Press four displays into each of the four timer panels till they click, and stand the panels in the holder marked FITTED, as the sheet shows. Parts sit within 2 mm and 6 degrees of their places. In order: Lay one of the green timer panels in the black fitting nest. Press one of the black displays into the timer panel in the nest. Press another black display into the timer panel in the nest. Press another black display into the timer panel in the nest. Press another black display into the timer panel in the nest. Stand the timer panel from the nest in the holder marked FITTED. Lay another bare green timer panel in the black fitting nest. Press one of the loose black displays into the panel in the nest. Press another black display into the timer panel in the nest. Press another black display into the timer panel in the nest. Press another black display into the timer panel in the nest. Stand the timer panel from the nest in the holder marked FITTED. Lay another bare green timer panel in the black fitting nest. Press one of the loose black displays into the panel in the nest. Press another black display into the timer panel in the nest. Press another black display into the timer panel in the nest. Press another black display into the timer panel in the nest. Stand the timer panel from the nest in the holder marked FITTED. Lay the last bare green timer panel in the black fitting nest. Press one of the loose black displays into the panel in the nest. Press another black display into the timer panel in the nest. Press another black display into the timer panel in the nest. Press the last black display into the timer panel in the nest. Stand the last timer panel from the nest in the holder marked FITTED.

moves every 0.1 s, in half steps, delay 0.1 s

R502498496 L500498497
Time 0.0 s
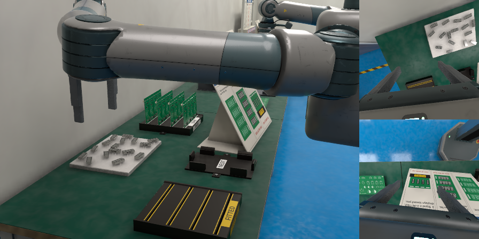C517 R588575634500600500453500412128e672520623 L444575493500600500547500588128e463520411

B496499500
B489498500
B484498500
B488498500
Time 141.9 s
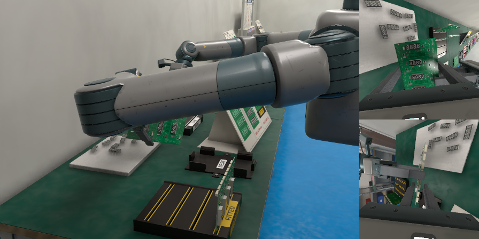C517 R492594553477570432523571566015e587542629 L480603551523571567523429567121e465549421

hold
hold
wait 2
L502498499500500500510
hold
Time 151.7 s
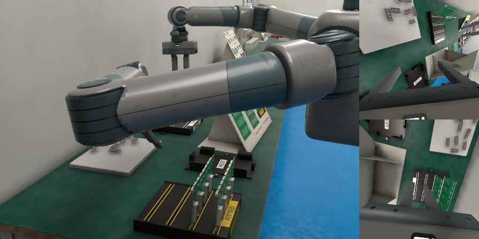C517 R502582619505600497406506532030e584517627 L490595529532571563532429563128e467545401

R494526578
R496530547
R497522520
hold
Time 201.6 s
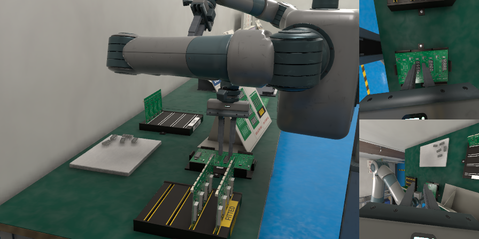C517 R510540583468571437532571563030e609514648 L532615526499600491400500510020e464532491

L363458462505394497500e422472330
L344468470505386497500e434478319
L339476491505384497500e451484337
L338484517504382499500
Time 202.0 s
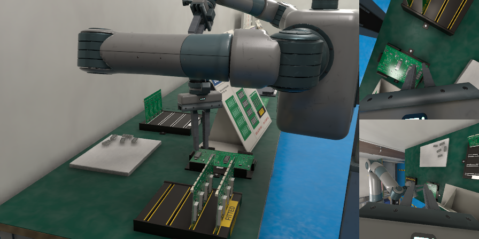C517 R509540583468571437532571563030e609514648 L507610522507600496415503448020e452528462

L339490543506382501500
L344496564504382502500
L347502579505382504500
L353504589505382504500
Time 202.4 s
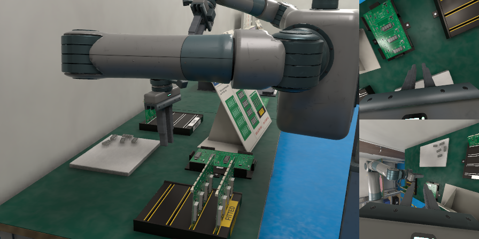C517 R509540583468571437532571563030e610515648 L484610531508600502459505409020e450529451

L356508597505382507500e506506540
L359508602505384507500
L362510607503384508500
L362510607501382509500
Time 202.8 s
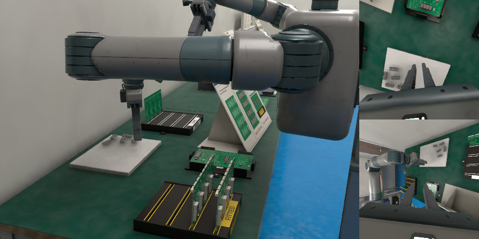C517 R509540583468571437532571563030e610515648 L457611550502600507534506406020e451530459

L372512600501388509500
L387512587501402509500
L414514568501422509500
L439518548502442506500
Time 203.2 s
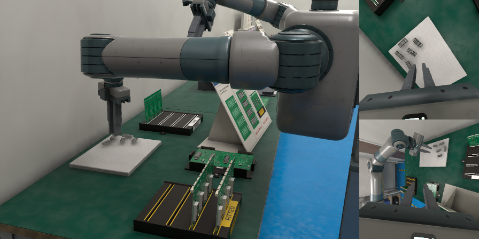C517 R509540583468571437532571563030e610515648 L440613563496600505575507434020e456532475

L461518532501462504500
L480516517501476504500
L491510509
hold
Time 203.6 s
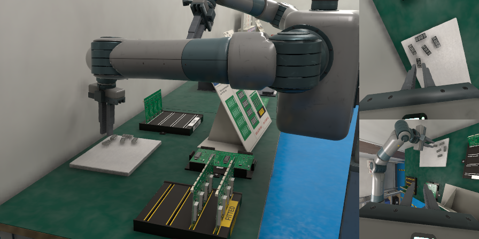C517 R509540583468571437532571563030e609515648 L435616567493600504586508449020e459535482

L502500499501498502500
hold
hold
L502498499
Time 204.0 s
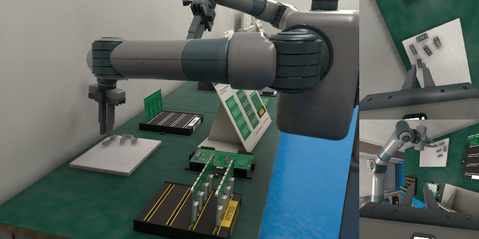C517 R509540583468571437532571563030e610515648 L435616567492600505586509450020e459535482

hold
hold
hold
hold
L503520498500500500504
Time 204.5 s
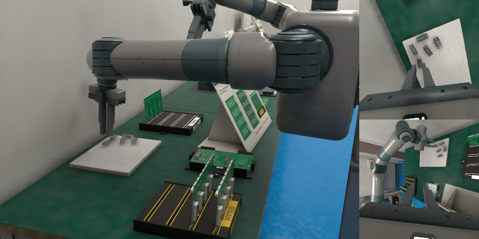C517 R509540583468571437532571563030e610515648 L435616567492600505586509450020e459535482

L504538499
L504544499
L502534499
L500520497
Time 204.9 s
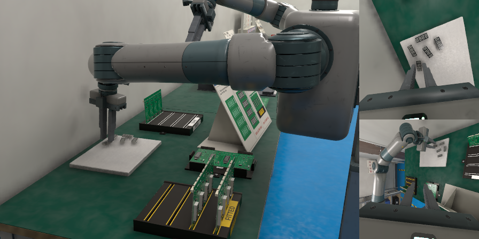C517 R509540583468571437532571563030e610515648 L435623568493600504586509450024e460539483

hold
hold
L500500497
hold
hold
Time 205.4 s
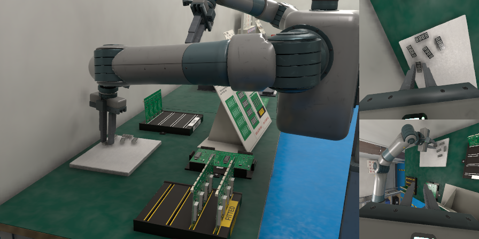C517 R509540583468571437532571563030e610515648 L435624567492600504586509450024e460539483

hold
L503498498500500500476
hold
hold
hold
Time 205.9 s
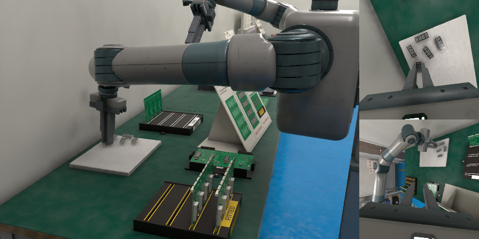C517 R509540583468571437532571563030e610515648 L435624568492600504586509450015e460539483

L500496497
L502486496
L504472495500504500500
L519454489500520500500
L539440482500542500500
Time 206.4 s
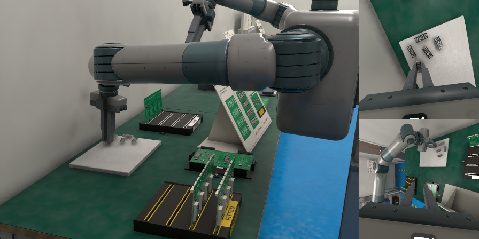C517 R509540583468571437532571563030e610515648 L436621567493600504584509447015e459537482

L579444469497568500500
L613458455494588499500
L637476445494600499500
L648490439494604499500e483480456
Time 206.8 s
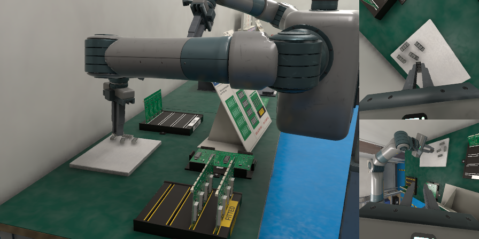C517 R509540583468571437532571563030e610515648 L451613561494600506553508416015e455532473

L654496438494604499500
L656498436494606499500
L656498436496606501500
L654498438496606501500
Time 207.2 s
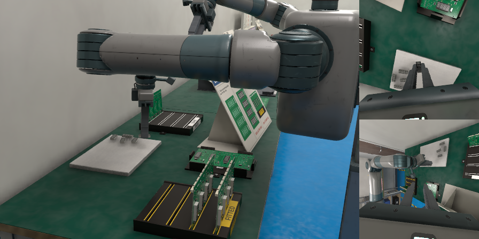C517 R509540583468571437532571563030e610515648 L477613552496600506496506400015e454529468

L653498439497606502500
L653500439497606502500e507494524
Re496502501 L653500439498606504500e513490535
L655500439498606504500e519492551
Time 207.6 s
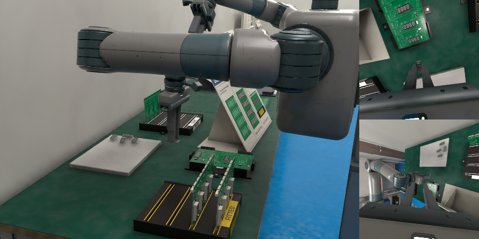C517 R509540583468571437532571563030e610514648 L501613542497600507439504420015e455527471

L654500438500606503500e525494560
L655498439500606503500
L654498440500606503500
L651502440501602502500
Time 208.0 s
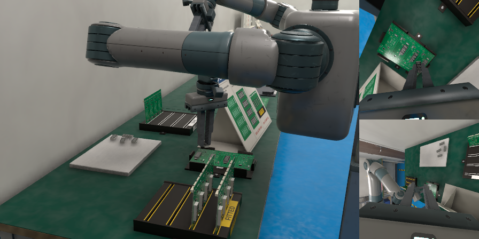C517 R509540583468571437532571563030e609515648 L530613531499600508403501477015e459526482

L634512447501592502500e549508590
L611522453500580500500
L579530466500560500500
L550532477502544499500
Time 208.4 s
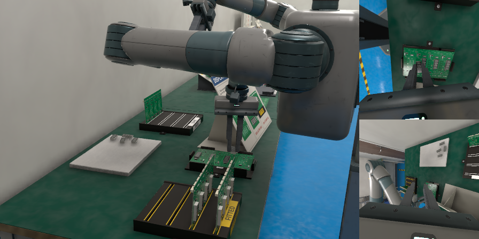C517 R510540583468571437532571563030e609515648 L546616525501600508402500517015e467528496

L525526487502528499500
L511516492
L505508497500508500500
hold
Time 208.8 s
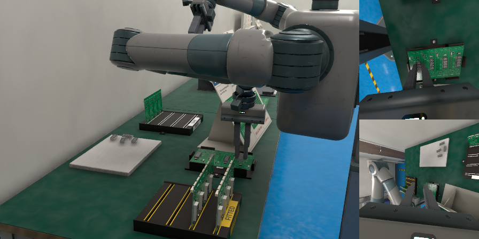C517 R509540583468571437532571563030e609515648 L550620524503600508405500530015e469531498

hold
hold
hold
L502508499
L501514502
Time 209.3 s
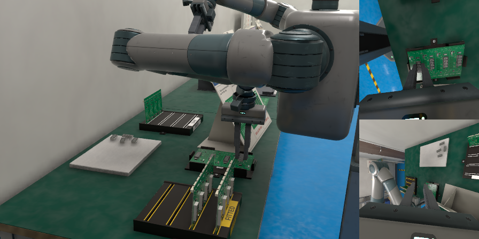C517 R509540583468571437532571563030e609515648 L550620524503600508405500530015e469532498

L501514502
L502508499
L503504498
L507504495
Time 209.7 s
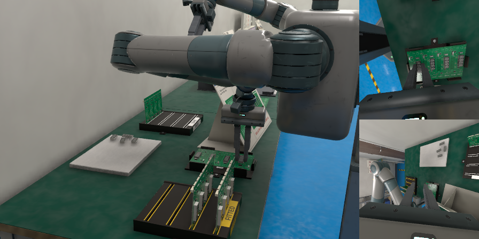C517 R509540583468571437532571563030e609515648 L550621524503600508405500530015e469533499

L509504496
L511504495
L509504491
L502504489
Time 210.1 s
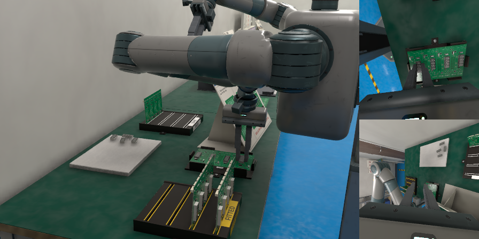C517 R509540583468571437532571563030e609515648 L550622524502600509405499530015e470534500

L499504488
L497504485
L497506490496500501500
L499508496492500503500
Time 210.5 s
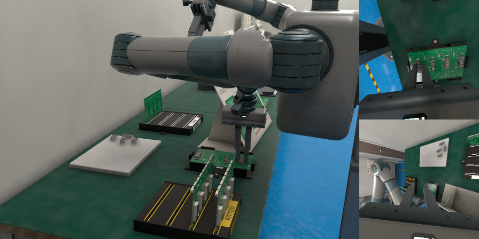C517 R509540583468571437532571563030e609515648 L550622523503600509405500531015e469534498

L500508497486500505500
L500506497485502506500e518486526
L500506497488502504500
hold
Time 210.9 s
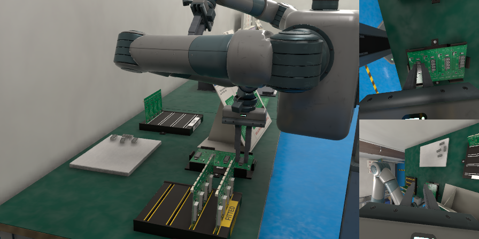C517 R509540583468571437532571563030e609515648 L550623523500600501405500531015e471532502

hold
L500502497498500501500
hold
hold
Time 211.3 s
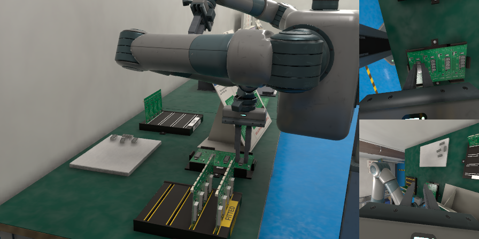C517 R509540583468571437532571563030e609515648 L550623523500600500405500531015e472532502

hold
L500506497
L503510498
L503512498
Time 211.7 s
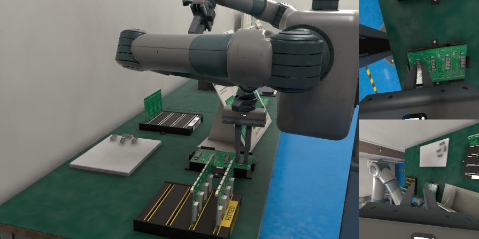C517 R509540583468571437532571563030e609515648 L550623523500600500405500531015e472532502

L503514498
L503514498500502500500
hold
L503508498
L503504498
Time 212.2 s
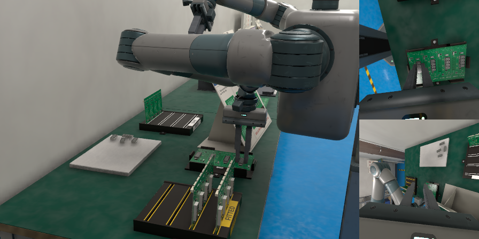C517 R509540583468571437532571563030e609515648 L550623523499600500405499532015e472532503

L503502498
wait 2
L503506498
L503510498
L503514498
L503516498
L503518498
L503516498
L503510498
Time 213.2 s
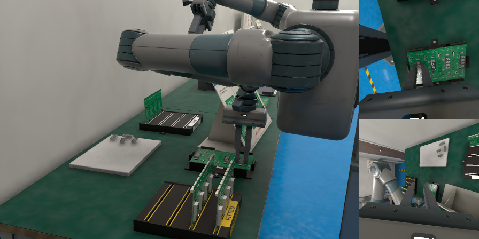C517 R509540583468571437532571563030e609515648 L550623523499600500405499532015e472532503

L503504498
L503502498
hold
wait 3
L503502498500500500510
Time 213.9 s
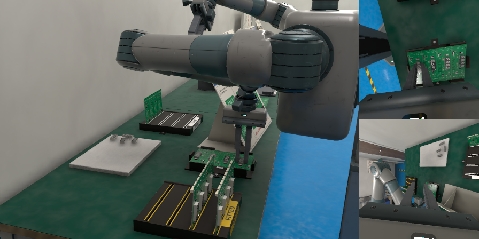C517 R509540583468571437532571563030e609515648 L550623523499600500405499532015e472532503

L503502498500500500505
hold
hold
L500496497
L500486497
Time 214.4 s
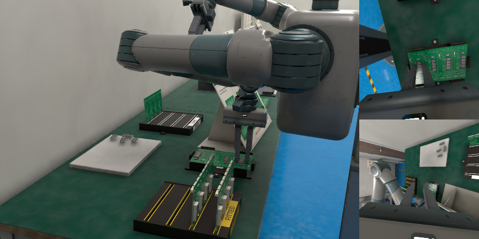C517 R509540583468571437532571563030e609515648 L550623523500600500405500532020e472533503

L499478498
L499476498
L499482498
L500490497
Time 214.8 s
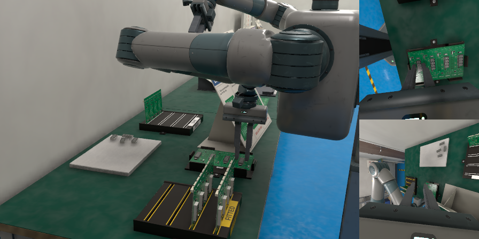C517 R509540583468571437532571563030e609515648 L550620523500600500405500532020e472530503

hold
hold
hold
L500500497500500500480
Le499494498
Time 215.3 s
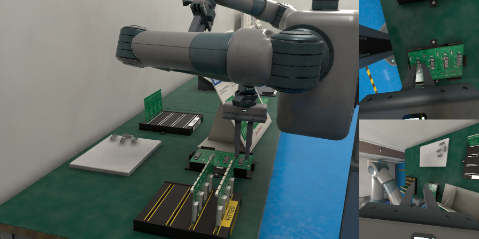C517 R509540583468571437532571563030e609515648 L550619523500600500405500532014e472530503

hold
hold
L502502499
L499508498
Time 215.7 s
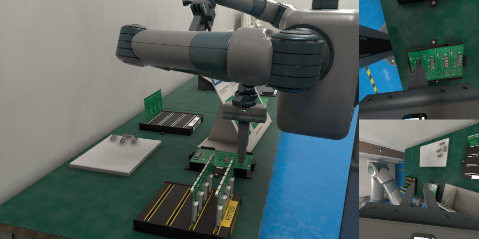C517 R509540583468571437532571563030e609515648 L550620523500600500405500532000e472529503

L499510498
L500510497
L500508497
hold
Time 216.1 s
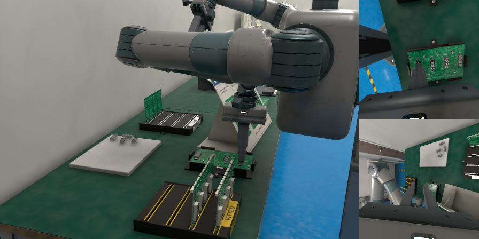C517 R509540583468571437532571563030e609515648 L550621523500600500405500532000e472531503

hold
hold
L500506497
L500508497
L500512497
L500516497
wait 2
L500510497
L500504497
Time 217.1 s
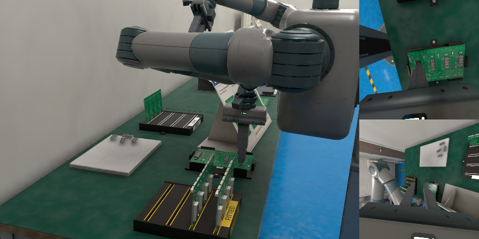C517 R509540583468571437532571563030e609515648 L550621523500600500405500532000e472531503

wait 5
L500506497
L500510497
L500516497
L500520497
L500522497
L500520497
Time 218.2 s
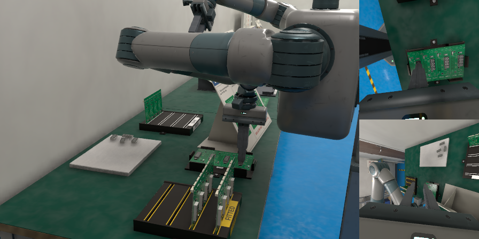C517 R510540583468571437532571563030e609515648 L550621523499600500405499532000e472531502

L500512497
L500506497
L500504497
hold
hold
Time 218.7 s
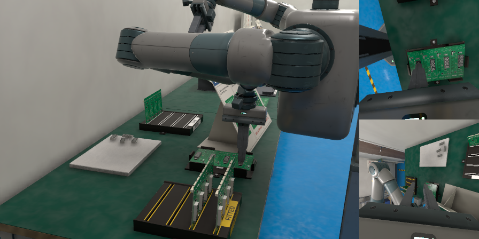C517 R509540583468571437532571563030e609515648 L550621523500600500405500532000e472531502

hold
hold
L500494497502500499520
L500484497502504499500
L497478500500522500500
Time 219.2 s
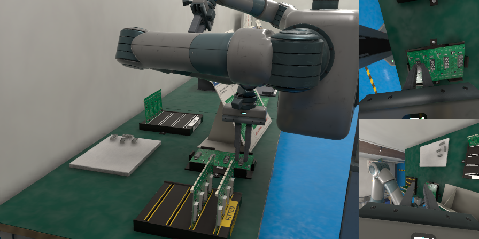C517 R509540583468571437532571563030e609515648 L550621523500600500405500532020e471531502

L488476504500548500500e494458492
L477480509500576500500e490448485
L466484514500598500500
L460488516500610500500
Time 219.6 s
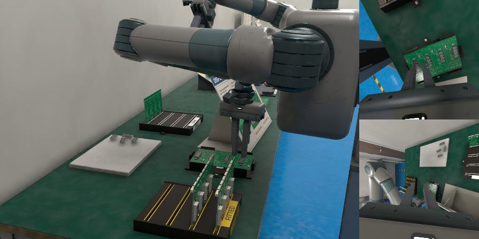C517 R509540583468571437532571563030e609515648 L547617525500600500423500564020e470523500

L456490517500616500500
L454492518500618500500e485458472
L456494517500618500500e486462473
L458496517500606500500e488468476
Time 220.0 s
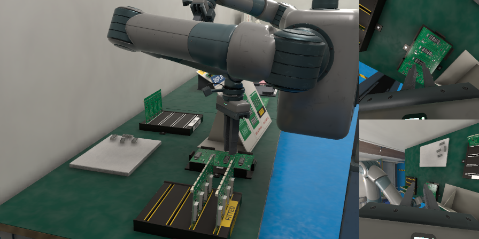C517 R509540583468571437532571563030e609515648 L539616528500600500479500598020e468516496

L466496514500590500500e492476481
L475498510500570500500
L482498505501550502500
L488498504501532502500
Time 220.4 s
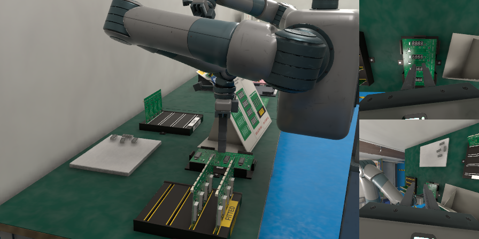C517 R509540583468571437532571563030e609515648 L534616530500600500524500597020e467513493

L493498500501518502500
L497498500500508500500
hold
hold
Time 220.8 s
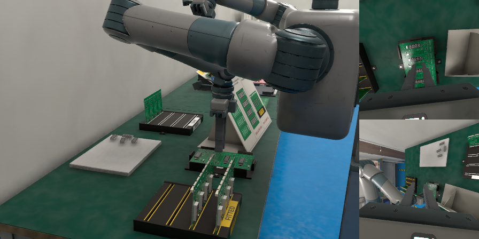C517 R509540583468571437532571563030e609515648 L533616531500600500532500595020e467512493

hold
L500504497500500500540
L500508497500500500540
L500512497500500500540
L502514499502500499540
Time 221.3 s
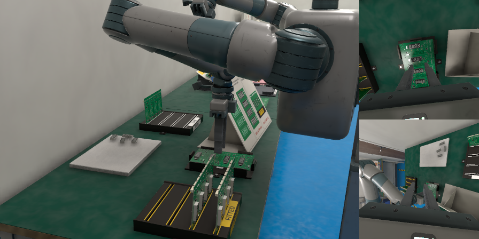C517 R509540583468571437532571563030e609515648 L533617531500600500532500595061e467513493

L502514499502500499540
L502514499500500500537
L500522497
L502530496
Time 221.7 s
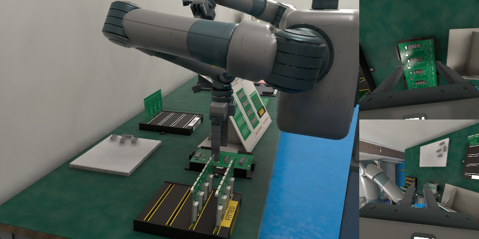C517 R509540583468571437532571563030e609515648 L533619531500600500532500595128e466516494

L502536496
L500534497
L500528497
L502518499
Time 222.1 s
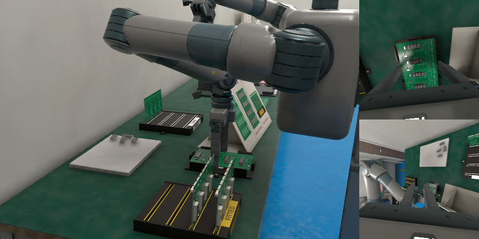C517 R509540583468571437532571563030e609515648 L533625531500600500532500595128e466521495

hold
hold
L500500497
hold
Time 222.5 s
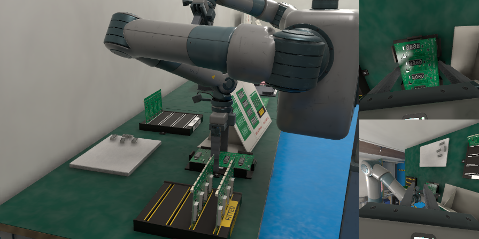C517 R509540583468571437532571563030e609515648 L533627531500600500532500595128e467522495

hold
L500500497501500502472
hold
hold
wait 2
